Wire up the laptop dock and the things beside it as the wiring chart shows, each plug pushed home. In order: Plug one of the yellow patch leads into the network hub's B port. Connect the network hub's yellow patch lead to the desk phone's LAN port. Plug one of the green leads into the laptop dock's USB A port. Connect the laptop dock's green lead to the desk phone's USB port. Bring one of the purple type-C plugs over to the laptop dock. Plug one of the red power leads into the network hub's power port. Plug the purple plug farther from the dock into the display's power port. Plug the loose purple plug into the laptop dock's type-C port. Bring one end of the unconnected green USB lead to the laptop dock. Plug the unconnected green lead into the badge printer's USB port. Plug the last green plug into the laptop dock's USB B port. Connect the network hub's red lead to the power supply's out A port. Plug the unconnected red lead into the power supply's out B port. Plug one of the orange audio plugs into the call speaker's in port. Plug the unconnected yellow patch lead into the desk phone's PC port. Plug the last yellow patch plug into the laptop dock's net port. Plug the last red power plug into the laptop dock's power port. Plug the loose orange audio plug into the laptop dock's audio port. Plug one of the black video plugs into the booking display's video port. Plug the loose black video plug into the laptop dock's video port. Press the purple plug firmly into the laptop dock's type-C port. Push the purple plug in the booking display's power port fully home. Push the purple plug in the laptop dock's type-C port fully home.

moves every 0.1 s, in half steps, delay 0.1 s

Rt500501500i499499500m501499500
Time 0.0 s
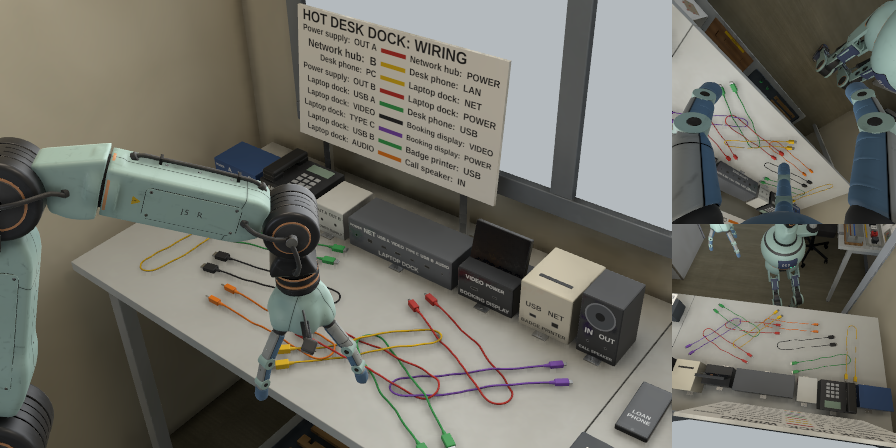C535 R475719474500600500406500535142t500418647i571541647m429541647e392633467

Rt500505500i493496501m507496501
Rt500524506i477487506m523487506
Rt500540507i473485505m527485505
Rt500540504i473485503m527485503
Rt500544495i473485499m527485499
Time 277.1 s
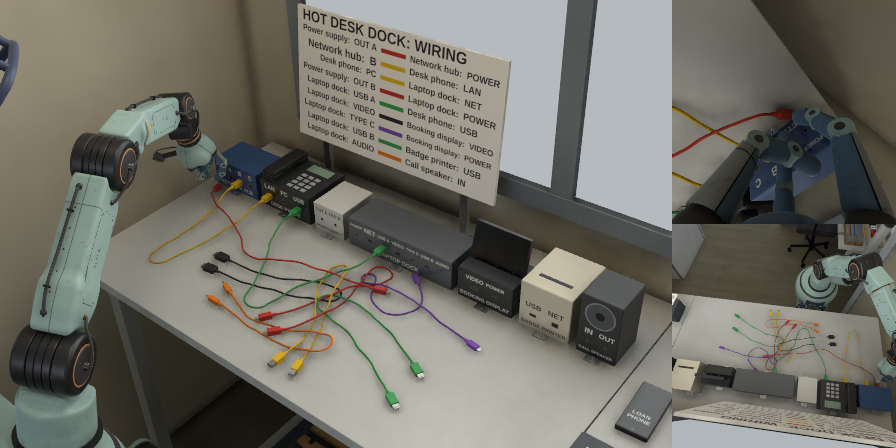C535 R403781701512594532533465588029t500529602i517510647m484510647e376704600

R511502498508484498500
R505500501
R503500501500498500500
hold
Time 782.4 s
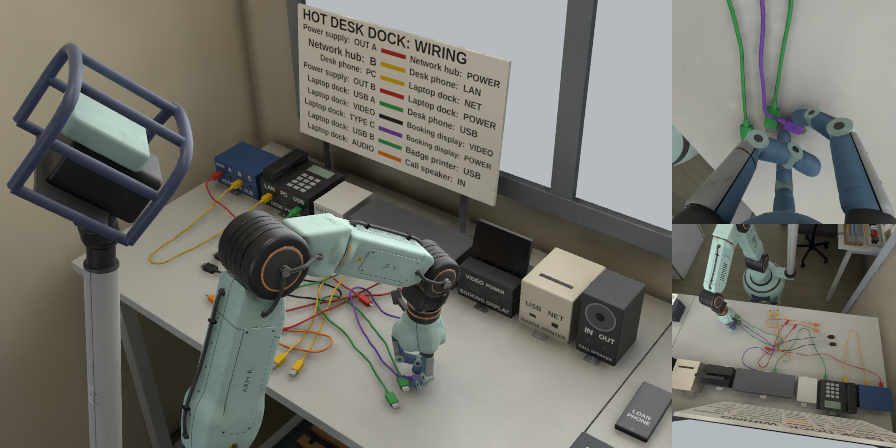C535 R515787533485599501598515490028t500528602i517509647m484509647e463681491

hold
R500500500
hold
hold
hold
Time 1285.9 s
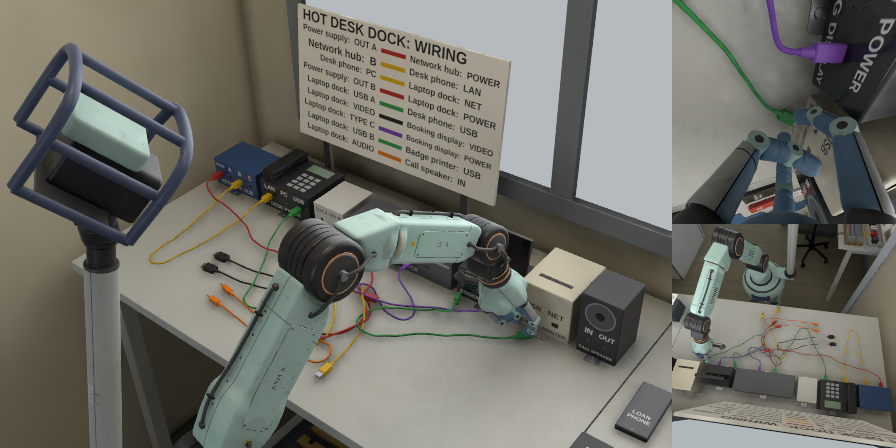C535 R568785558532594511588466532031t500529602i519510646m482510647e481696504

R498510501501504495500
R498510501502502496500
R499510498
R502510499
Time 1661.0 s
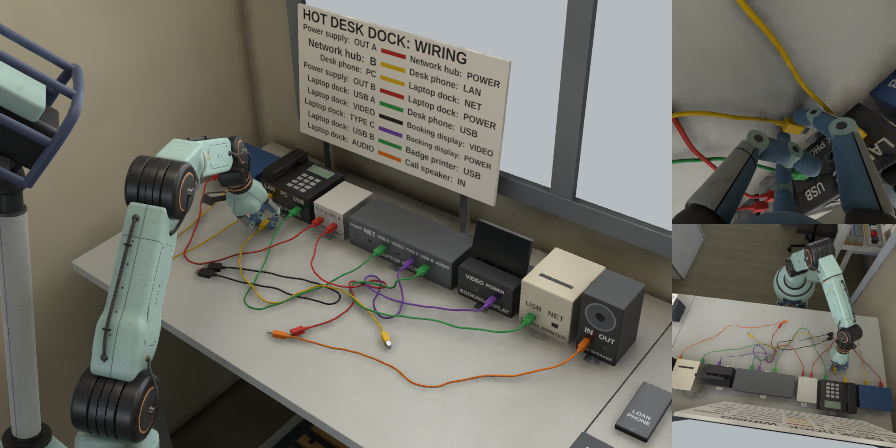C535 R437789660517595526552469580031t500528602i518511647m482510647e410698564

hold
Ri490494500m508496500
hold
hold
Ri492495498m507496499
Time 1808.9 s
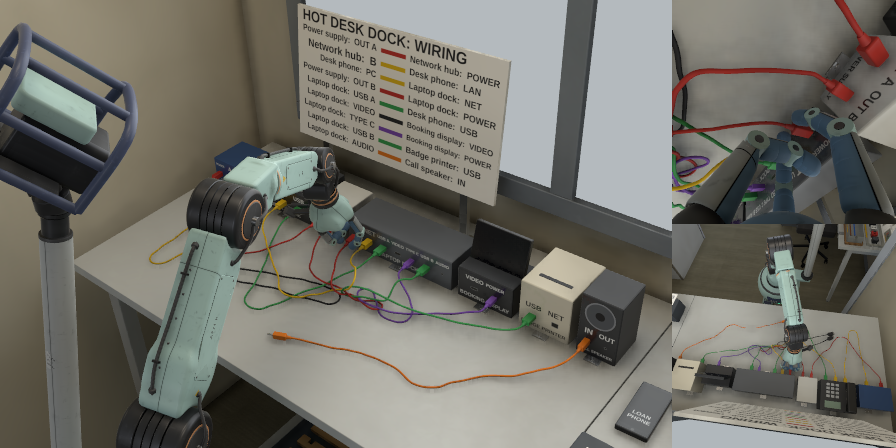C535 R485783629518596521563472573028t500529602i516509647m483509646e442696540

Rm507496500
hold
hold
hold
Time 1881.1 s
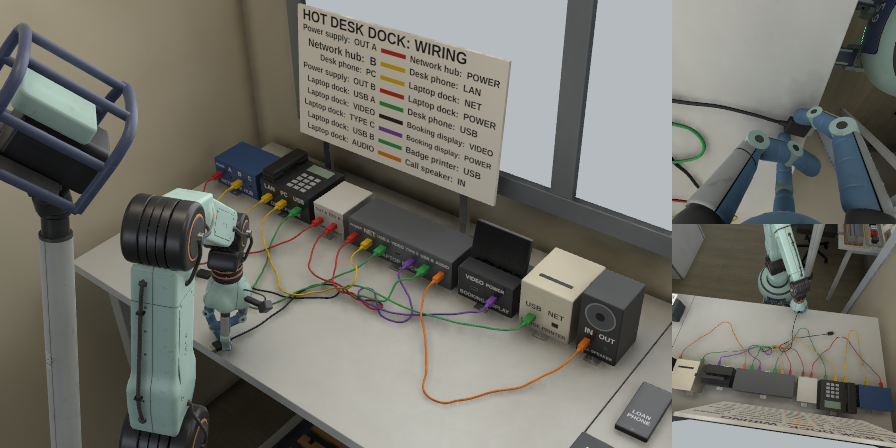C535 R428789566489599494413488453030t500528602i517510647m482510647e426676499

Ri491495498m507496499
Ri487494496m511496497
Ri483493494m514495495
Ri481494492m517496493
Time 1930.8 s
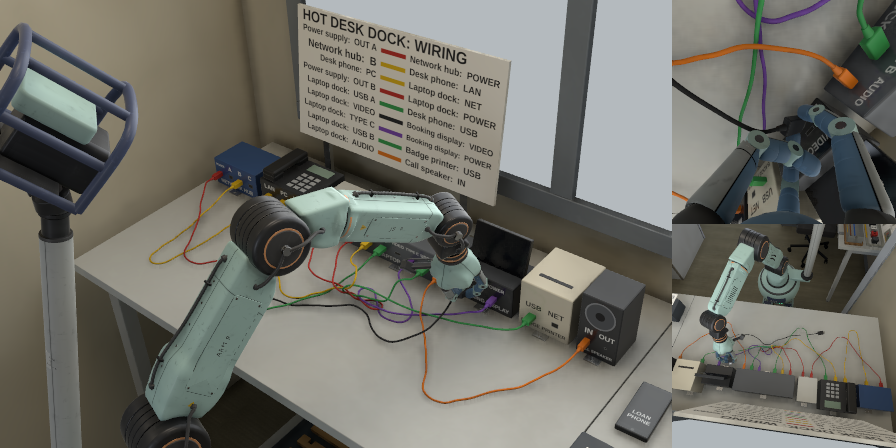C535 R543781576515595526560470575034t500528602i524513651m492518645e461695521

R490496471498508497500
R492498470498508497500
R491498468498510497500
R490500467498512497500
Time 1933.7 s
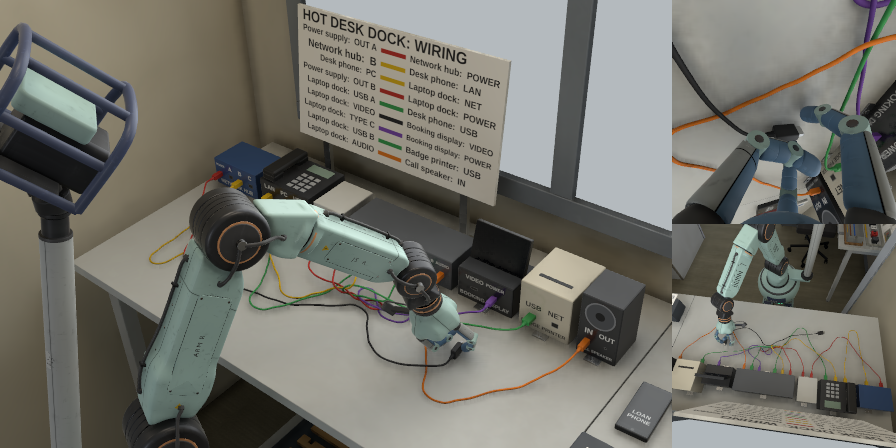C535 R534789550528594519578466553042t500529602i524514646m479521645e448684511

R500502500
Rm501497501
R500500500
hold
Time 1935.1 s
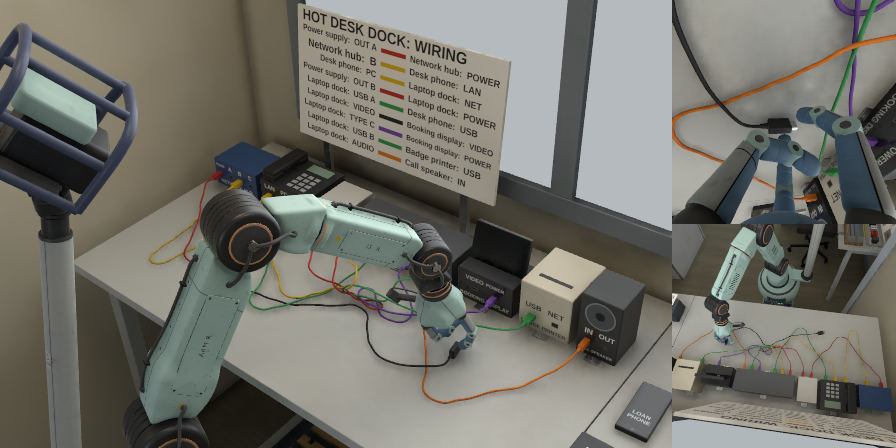C535 R535785552517598513579479557036t500529602i522513647m479513647e452687514

R503488505492498509500
R502494503
hold
hold
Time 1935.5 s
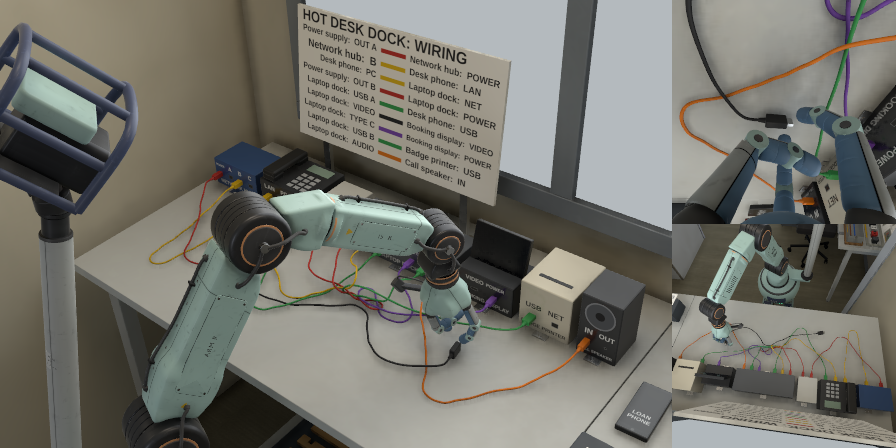C535 R535783553510599507579487560036t500529602i522513647m479513647e455689515

hold
hold
Ri498499500m501499500
hold
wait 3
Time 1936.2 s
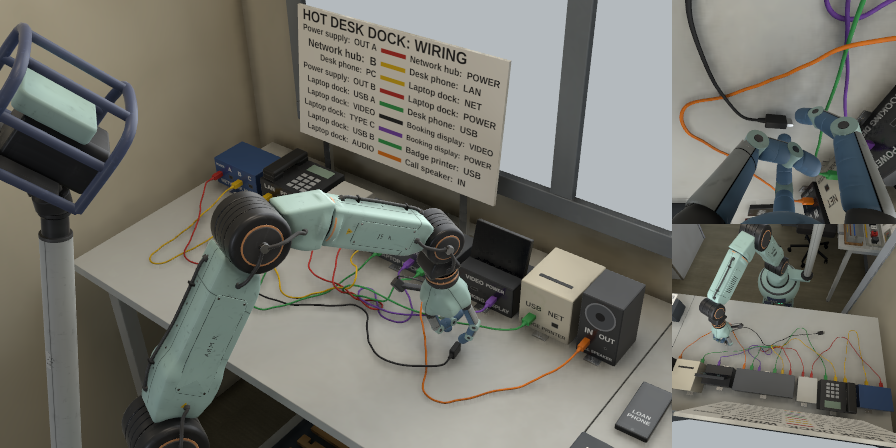C535 R535783553510599507579487560034t500528602i520512647m480512647e455689515

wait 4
R501498495501492502500
R501498490501486502500
R502500487500482500500
R502500487500478500500
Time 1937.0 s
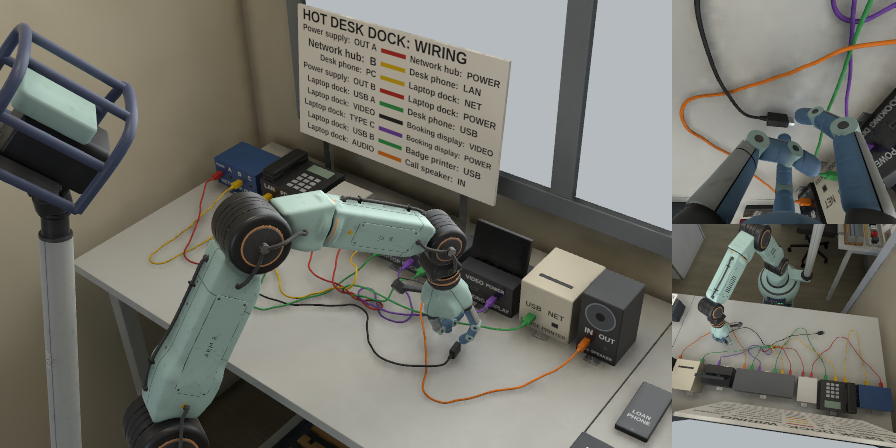C535 R535782552509599508576488564033t500528602i520512647m480512647e455689515

R504500486500476500500
R503500485500476500500
R500502488500476500500
R498506489498480501500
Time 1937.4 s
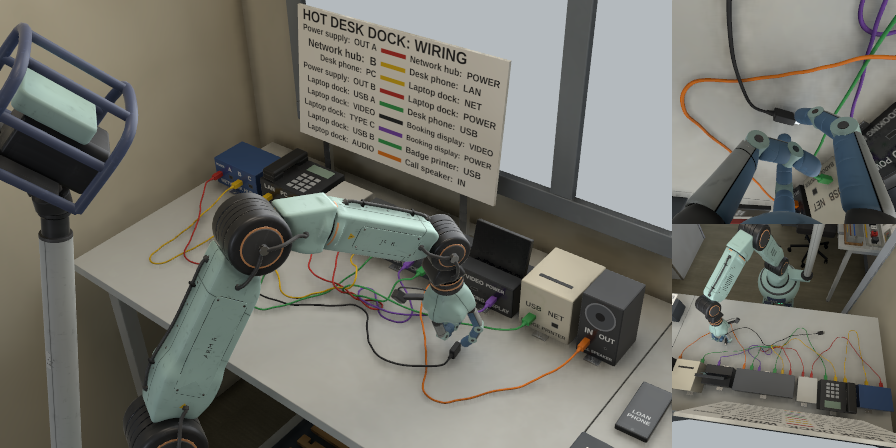C535 R536782549508599510564488576034t500529602i520512647m480512647e455689514

R499510491498486501500
R497510495500492500500
R496510498
R496510500
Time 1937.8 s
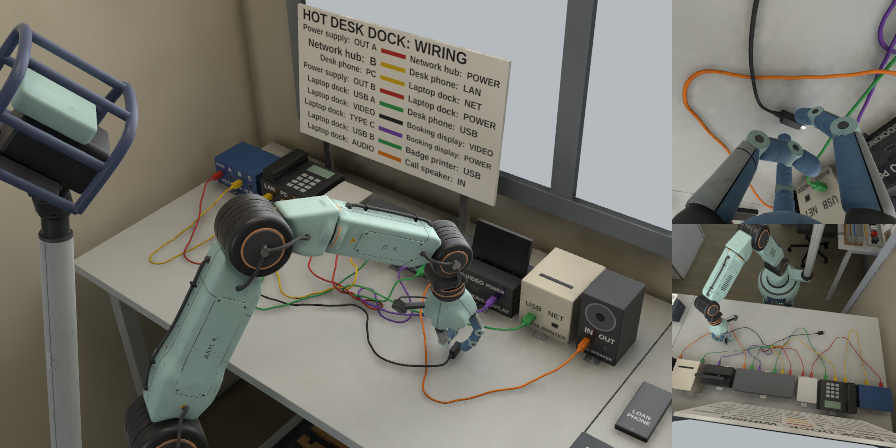C535 R535784547506599510554488583033t500528602i520512647m480512647e456689513

R492508502
R490504506
R490500506
R491500505
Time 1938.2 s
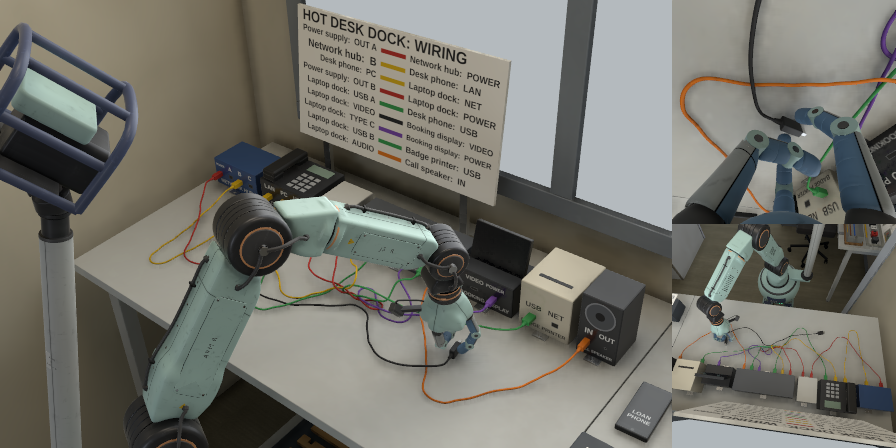C535 R534786547506599510554488583034t500529602i520512647m480512647e455689514

R491500505
R490500506
R491500508
R491500508
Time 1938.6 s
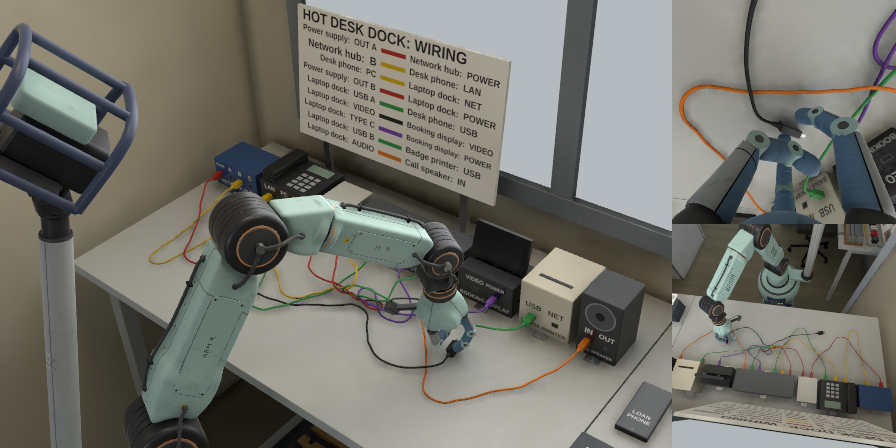C535 R531786548506599510554488583034t500529602i520512647m480512647e454688514

R491500505
R491500505
R491502505
R491502505
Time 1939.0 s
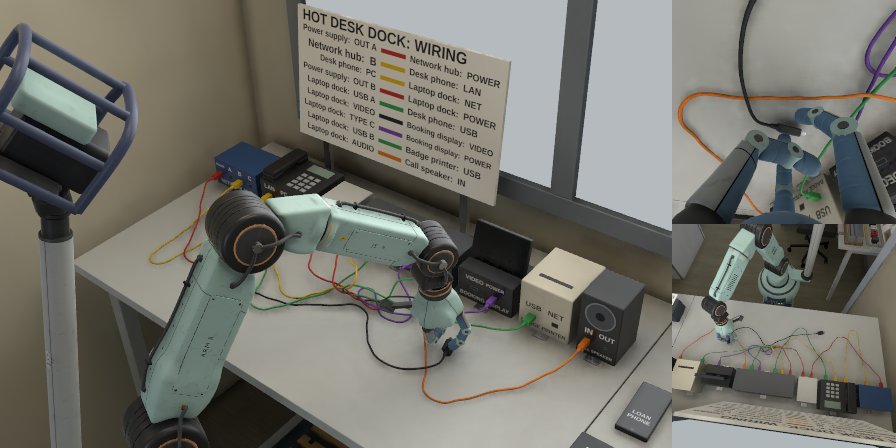C535 R530786550506599510554488583034t500529602i520512647m480512647e453687514

hold
Rm501499500
R502494499
R503488498
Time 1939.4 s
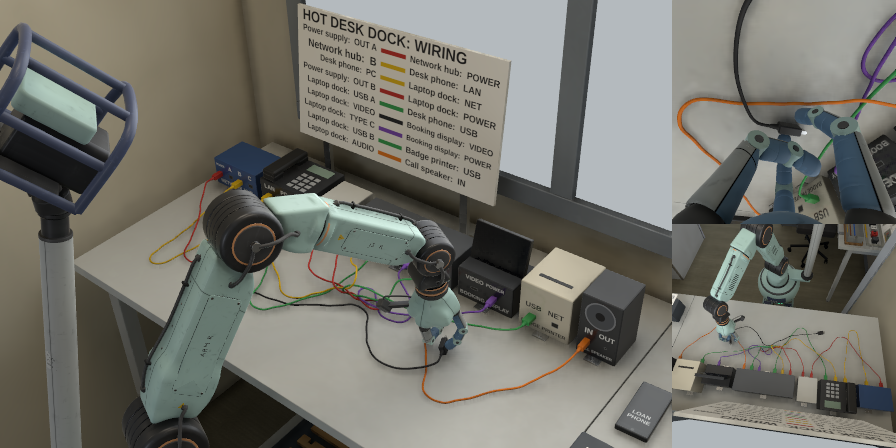C535 R528786551506599510554488583033t500529602i520512647m480512647e452687514

R507484496
R509486495
R510490494m499500500
R510494494
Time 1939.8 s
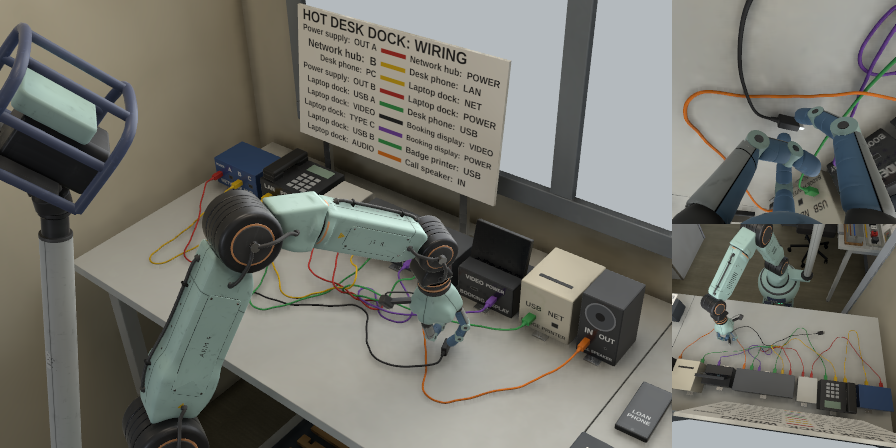C535 R530783550506599510554488583033t500528602i520512647m481511647e452687513

R510498501
R509500508
R509500511
R508500509
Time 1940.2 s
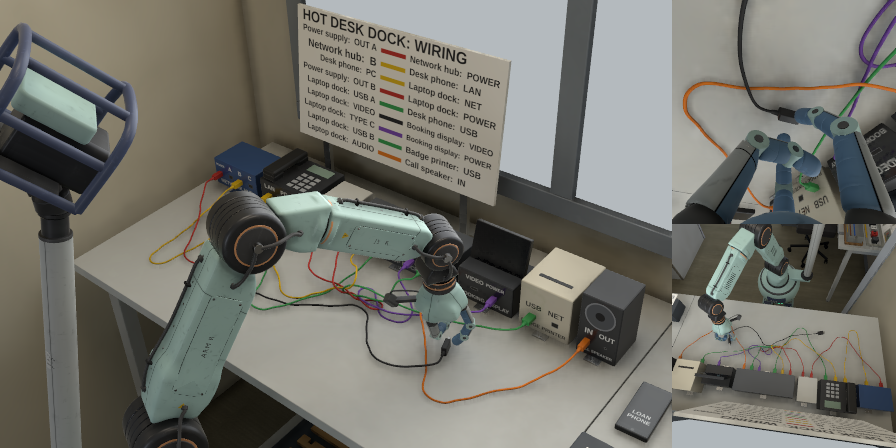C535 R532782550506599510554488583033t500529602i520512647m480511647e453688514

hold
R501500502
hold
hold
hold
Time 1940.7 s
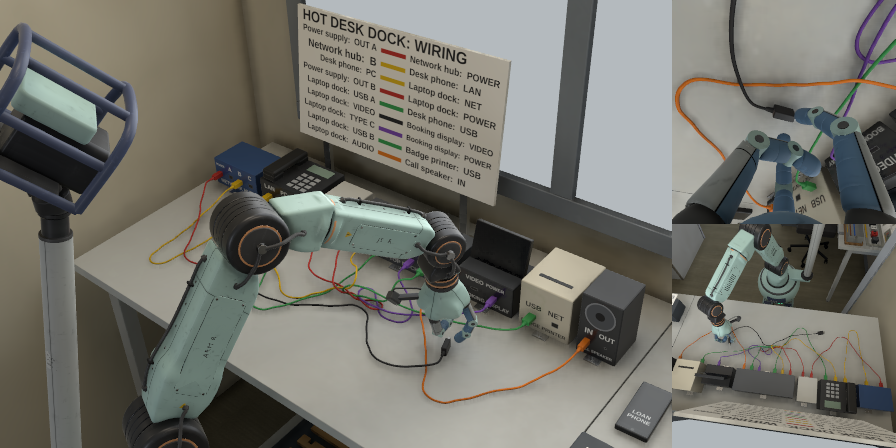C535 R533782551506599510554488583033t500529602i520512647m480511647e454688514

R498502497500494500500
R496502493500486500500
R495502491500482500500
R495506491500480500500
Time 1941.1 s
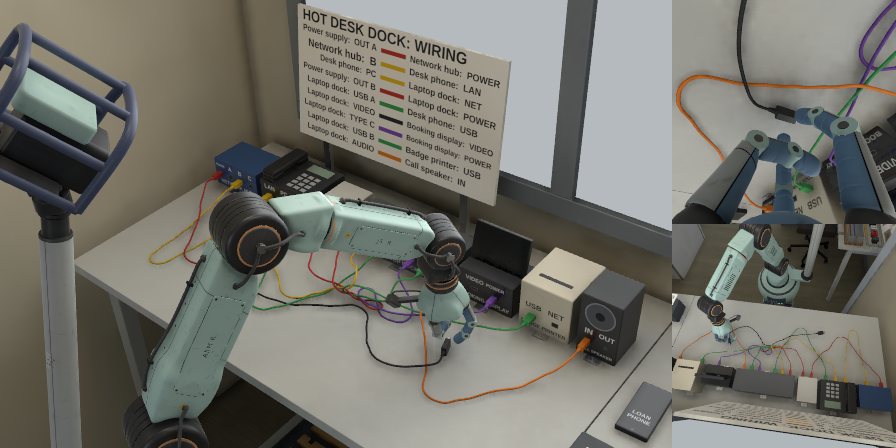C535 R532782550506599511548488587033t500528602i520512647m480511647e454688514

R497510490499484498500
R500512493499492498500
R501512495
R502512496
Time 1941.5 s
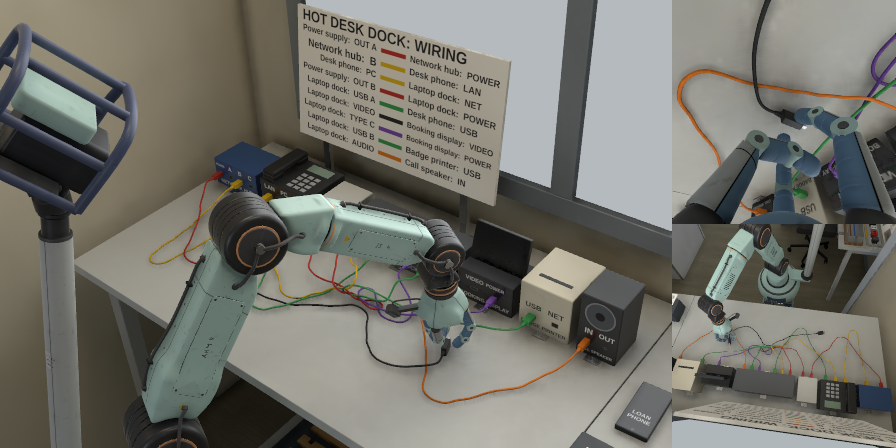C535 R532785549505599511540488591033t500529602i520512647m480511647e454688513

R505508497
R507504496
R509502495
R511500496
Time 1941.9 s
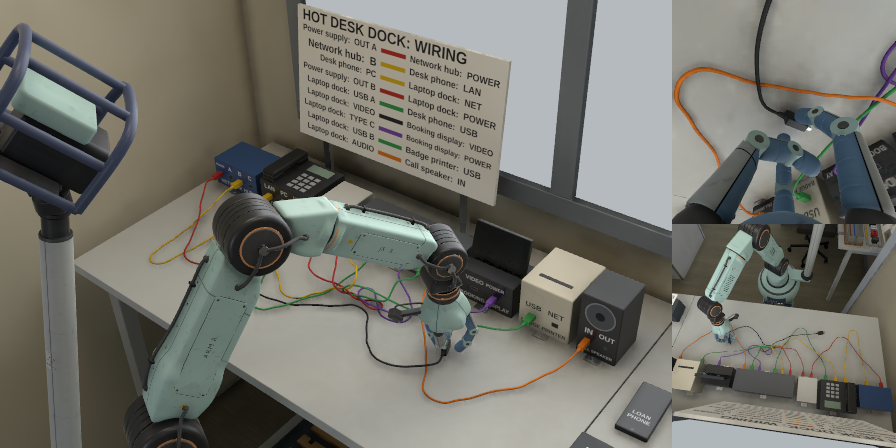C535 R533786548505599511540488591033t500528602i520512647m480511647e455689514

R511500496
R511500496
R510500497
R509500495
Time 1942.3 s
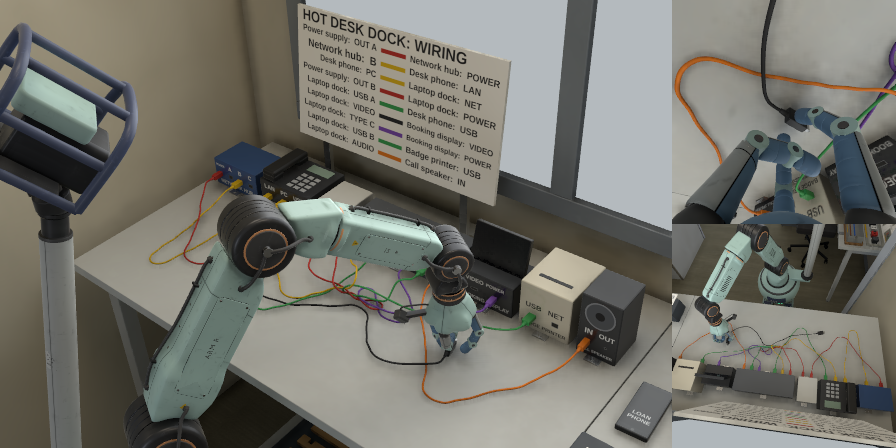C535 R536786547505599511540488591033t500529602i520512647m480511647e457690514

R510500494
R511500496
R511500496
R510500497
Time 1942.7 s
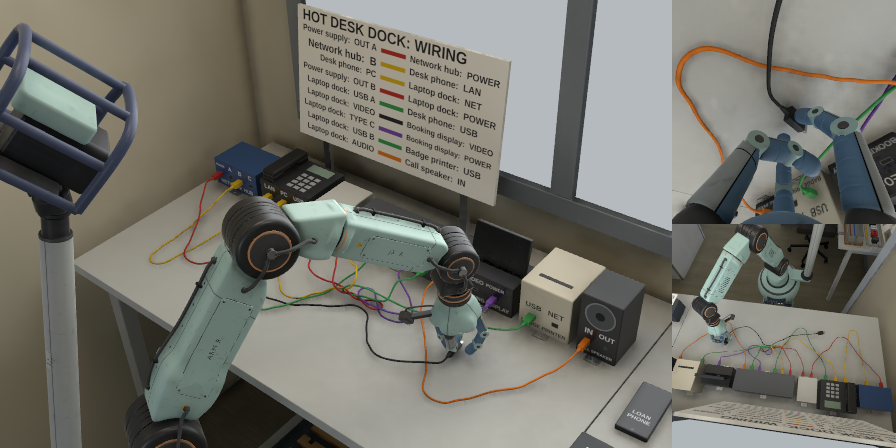C535 R538786546505599511540488591033t500528602i520512647m480511647e458690514

R505500497
hold
R498494501
R497488502
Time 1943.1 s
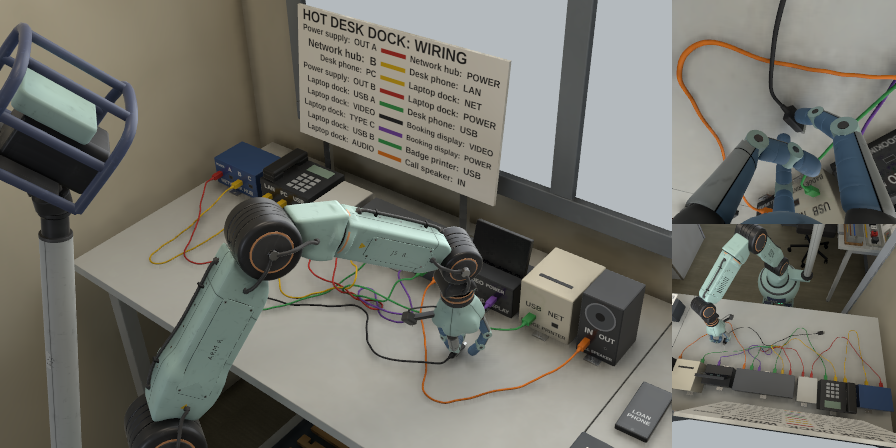C535 R539786545505599511540488591033t500529602i520512647m480511647e459691514

R493486504
R489486504
R487488505
R490492506
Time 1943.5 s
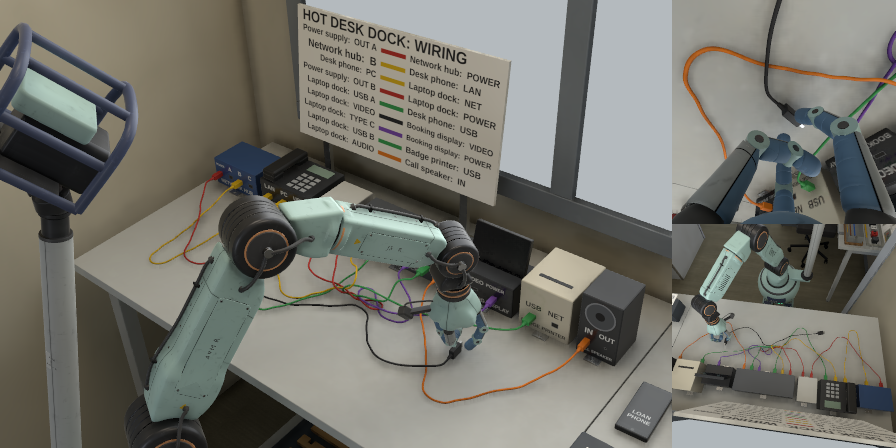C535 R537783546505599511540488591033t500529602i520512647m480511647e457690513

R496498509
R502500515
R504500519
R505500516
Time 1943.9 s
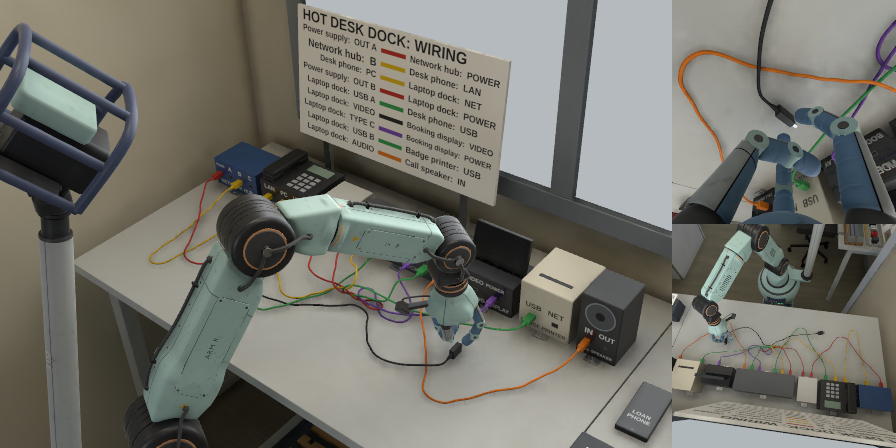C535 R536782549505599511540488591033t500528602i520512647m480511647e457689514

hold
hold
R500500500
hold
hold
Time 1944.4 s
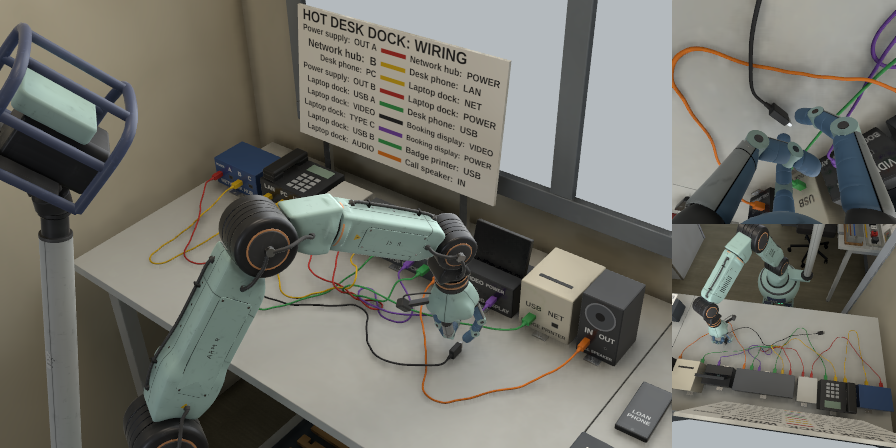C535 R537782550505599511540488591033t500529602i520512647m480511647e457690514

hold
R501500497501506502500
R500500496501514502500
R499500494500518500500
R497500495500520500500
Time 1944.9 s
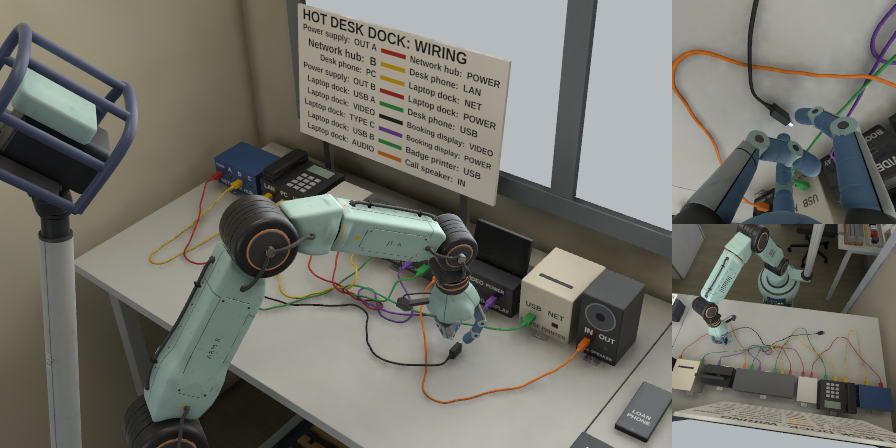C535 R537782550505599511545488589033t500529602i520512647m480511647e457690514

R497502495500522500500
R497506495500522500500
R497508495500518500500
R497510495500512500500
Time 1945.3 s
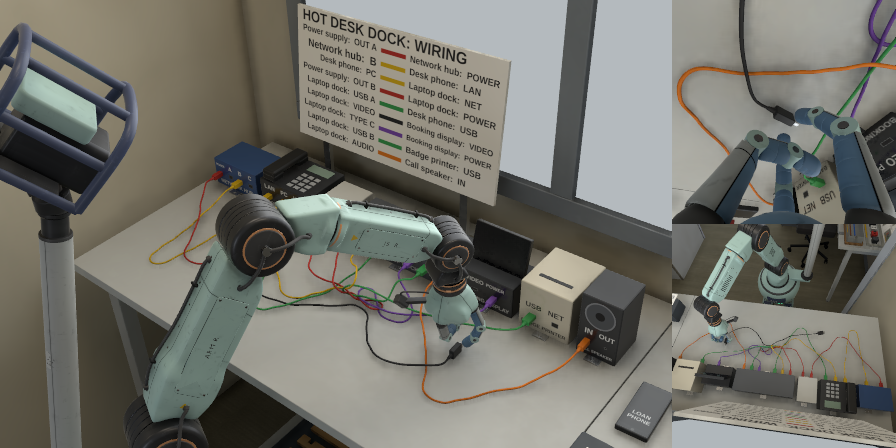C535 R536783548507599510558488580033t500529602i520512647m480511647e456689514

R498512497500506500500
R498514497
R498514497
R499512498
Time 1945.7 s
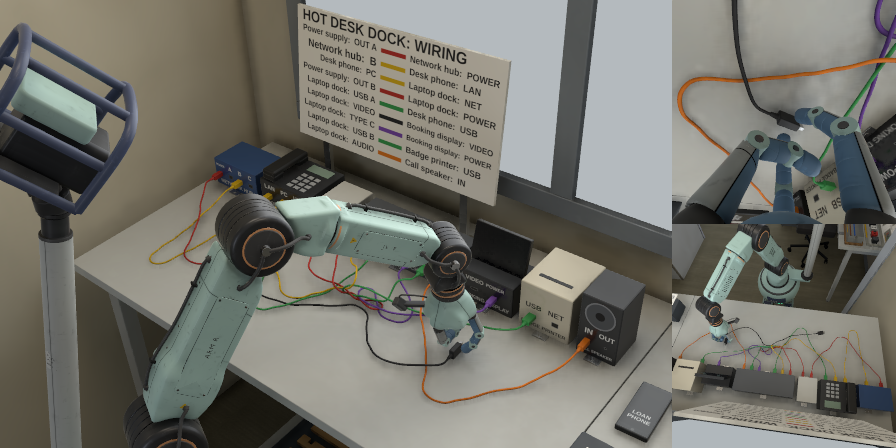C535 R536786548507599510563488577033t500529602i520512647m480511647e456689514

hold
hold
hold
hold
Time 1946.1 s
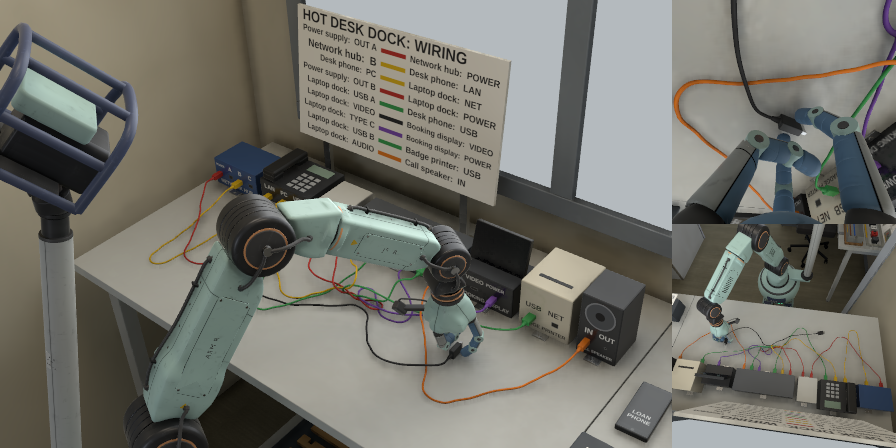C535 R536787547507599510563488577033t500528602i520512647m480511647e457690514

Ri495497500m503499500
hold
Rm503499500
hold
hold
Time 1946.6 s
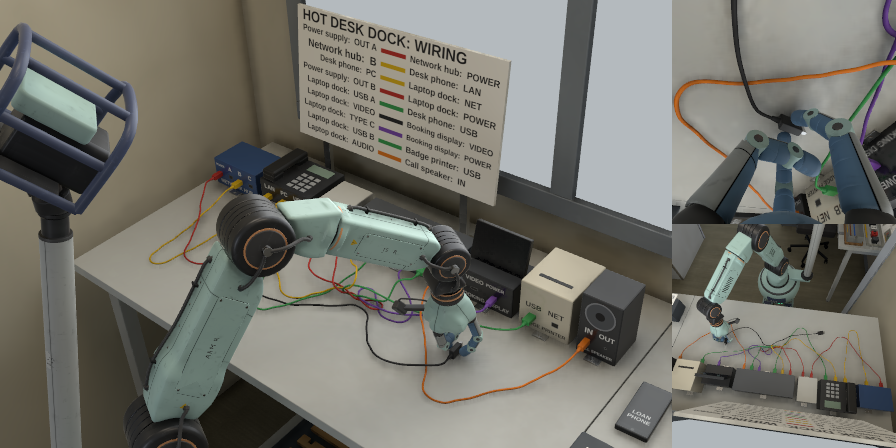C535 R536787547507599510563488577028t500529602i515509647m483510647e457690514

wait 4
Ri494496500m508495500
hold
hold
Ri495498499m506497499
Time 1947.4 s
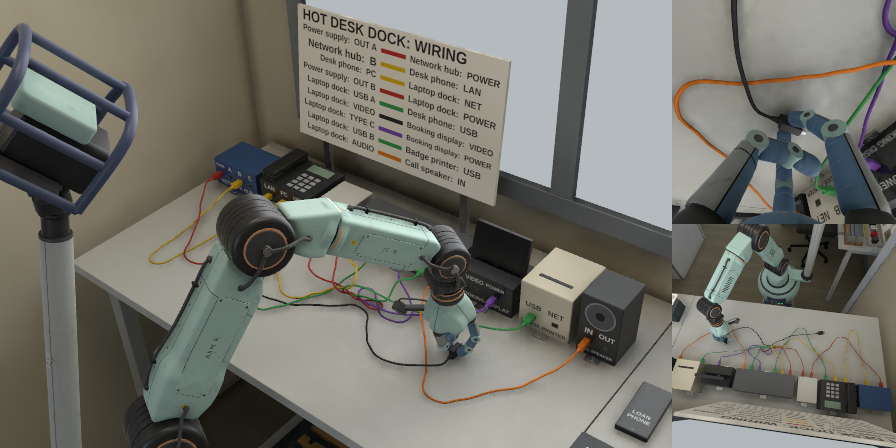C535 R536787547507599510563488577021t500529602i512506648m487507647e457690514

Ri492497497m509496497
R499502498i489497495m512495495
Ri487497494m514495493
Ri485498493m516496492
Ri483499492m517497491
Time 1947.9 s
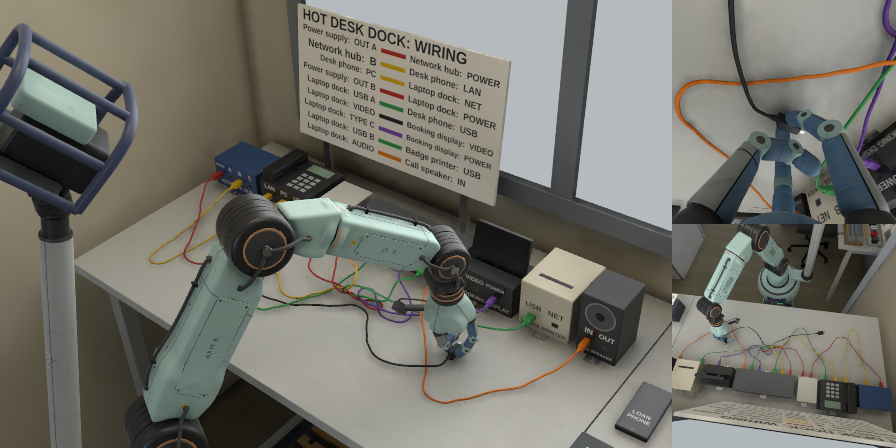C535 R535787547507599510563488577019t500528602i511504648m489504648e456689514

hold
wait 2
R501500502500506500500
R501498502500512500500
R501498502500516500500
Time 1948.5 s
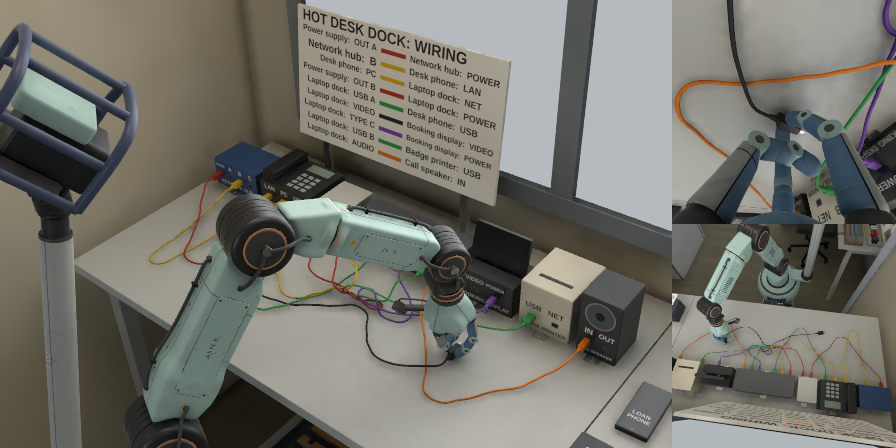C535 R536787547508599510564488576018t500529602i511504647m490504647e456689514

R502498499500518500500
R502498499500518500500
R501498502500518500500
R501496502500520500500
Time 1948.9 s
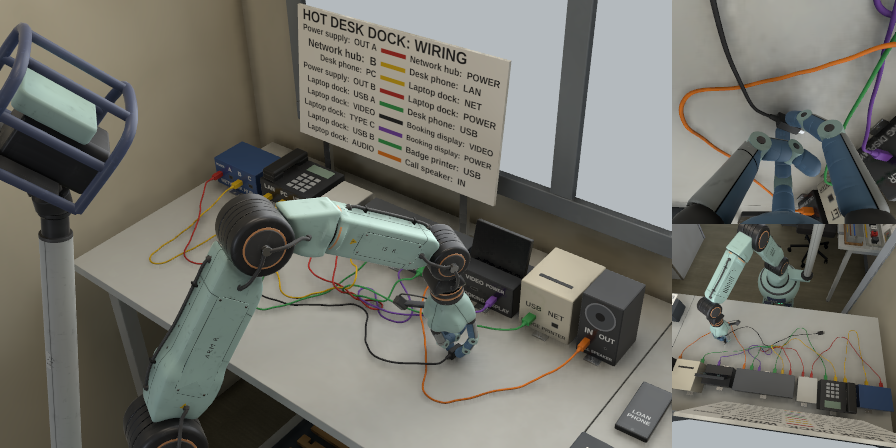C535 R536787547509599508573488567018t500528602i511504647m490504647e456689514

R502496499499522498500
R502498499499522498500
R501498502500524500500
R503498501500524500500
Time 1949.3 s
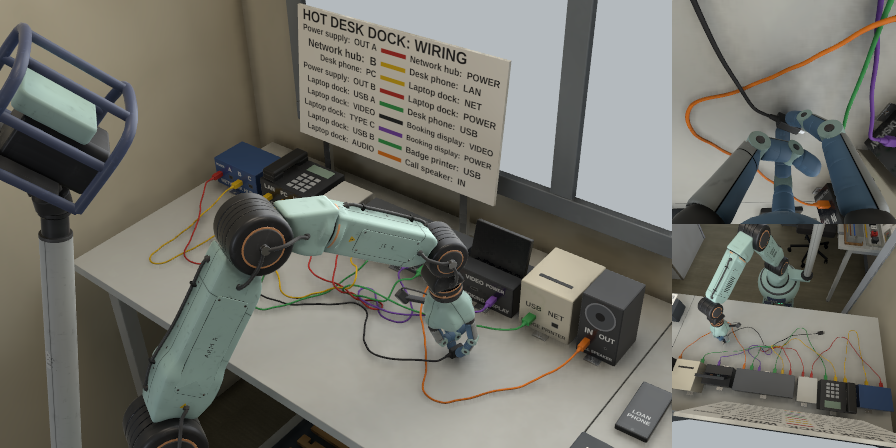C535 R536786547510599506583488554018t500529602i511504647m490504647e456689514

R503500498500524500500
R502500496502526499500
R501498497502526499500
R502498496500526500500
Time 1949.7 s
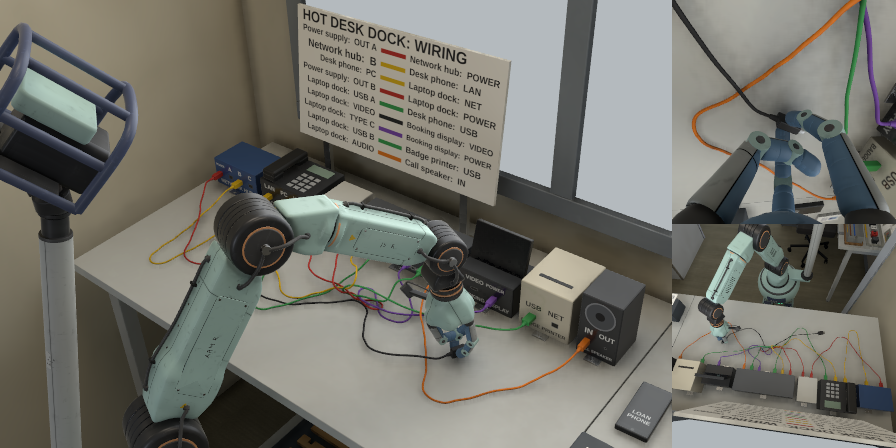C535 R537786547512599505592487537018t500528602i511504647m490504647e456689514

R502500496500526500500
R502500496500528500500
R501500495500528500500
R503502494500528500500
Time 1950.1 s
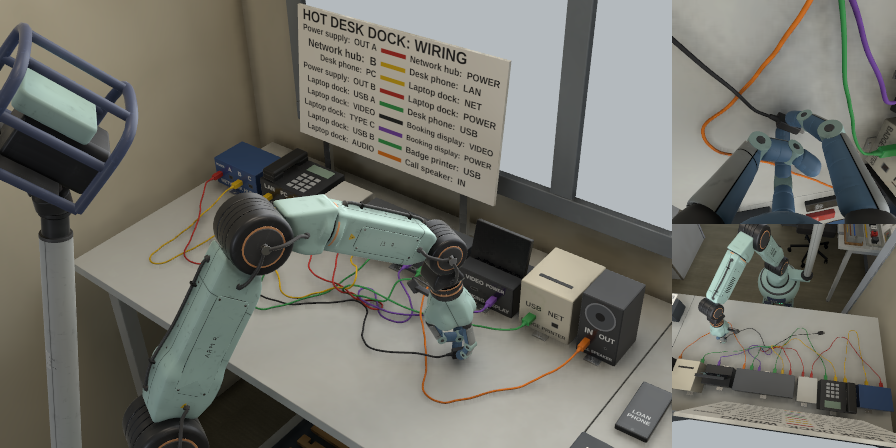C535 R537786546512599502598487517018t500529602i511504647m490504647e456689515

R503502494500528500500
R501500495500528500500
R501500495500528500500
R502500496500526500500
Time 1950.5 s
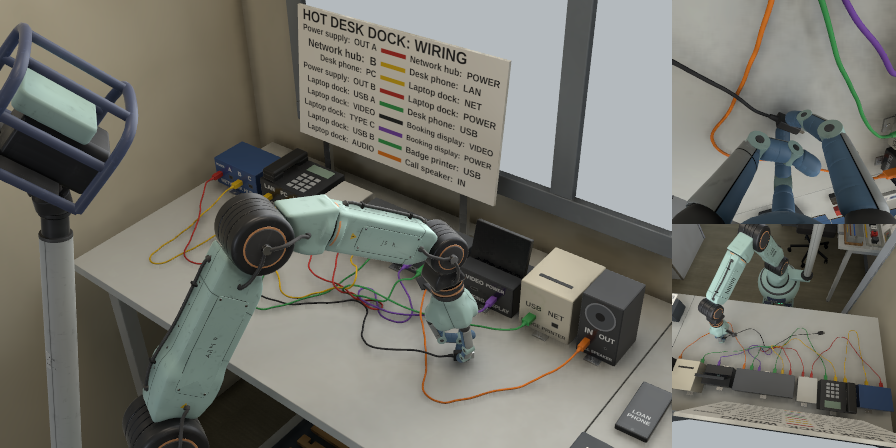C535 R538786544513599500599487496018t500529602i511504647m490504647e456690515

R502500496500526500500
R501500495500528500500
R501500495500528500500
R502500496500526500500
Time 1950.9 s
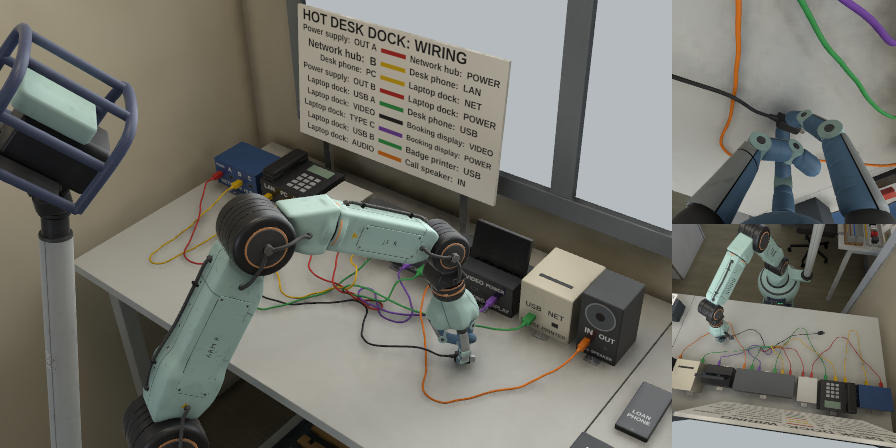C535 R538786543512599497596487475018t500528602i511504647m490504647e456690515

R502500496500526500500
R502500496500526500500
R502500496500524500500
R502500496500524500500
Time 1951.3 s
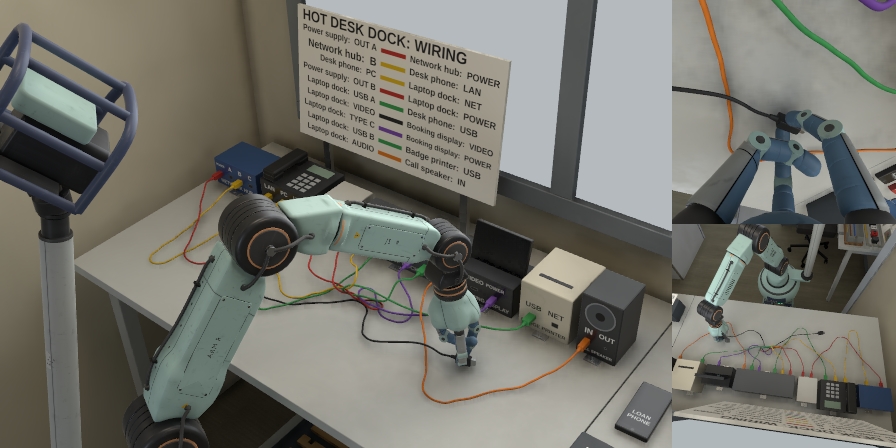C535 R539786542511599495589487456018t500529602i511504647m490504647e457691515

R502500496500524500500
R501500497500522500500
R501500497500522500500
R501500497500520500500
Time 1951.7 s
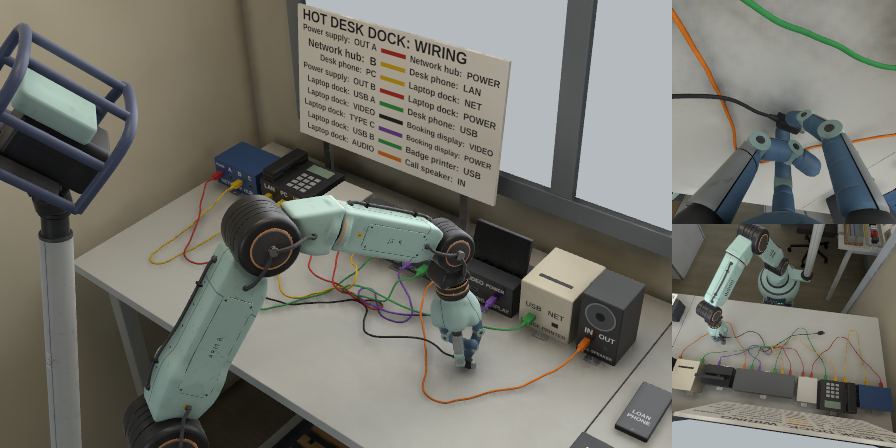C535 R539786542510599493580487441018t500528602i511504647m490504647e458691516

R501502497500520500500
R501500497500518500500
R501500497500516500500
R501500497500516500500
